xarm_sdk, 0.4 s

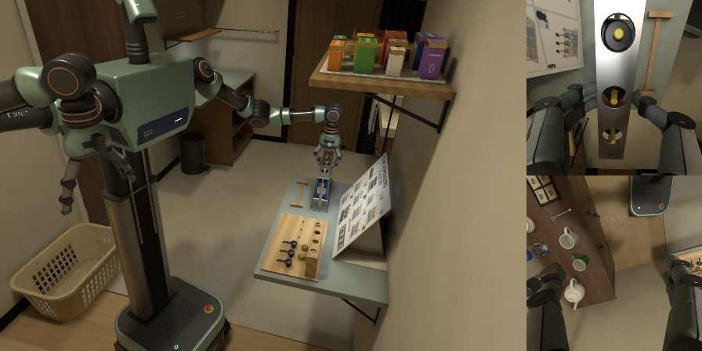R 331 -394 491, 0 0 -100, 0 100 0, 126, tips 0 -75 146, 12 74 147, -12 74 147. L 509 566 172, 0 0 -100, -97 -26 0, 41, tips 0 30 145, 12 -28 146, -12 -28 147. Base. Camera 916 -744 882, -42 75 -51, 87 50 3
right.set_servo_cartesian([331.5, -394.5, 490.6, 180.0, -0.1, -180.0])
right.set_gripper_position(850)
right.move_thumb(0.0, -74.9, 145.6)
right.move_index(11.5, 73.6, 146.7)
right.move_middle(-11.5, 73.6, 146.7)
left.set_servo_cartesian([509.0, 565.6, 172.1, 179.9, 0.2, -75.0])
left.set_gripper_position(276)
left.move_thumb(0.0, 29.7, 145.0)
left.move_index(11.5, -28.5, 146.2)
left.move_middle(-11.5, -28.3, 146.8)
base.move(0.0, 0.0, 0.0)

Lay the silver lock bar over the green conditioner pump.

right.set_servo_cartesian([331.3, -394.6, 490.6, 179.9, -0.1, -180.0])
left.set_servo_cartesian([509.2, 565.5, 166.1, 179.9, 0.6, -75.5])
left.set_gripper_position(175)
left.move_thumb(0.0, 16.7, 141.5)
left.move_index(11.5, -18.8, 144.2)
left.move_middle(-11.5, -17.6, 144.6)
base.move(-0.1, 0.1, 0.0)
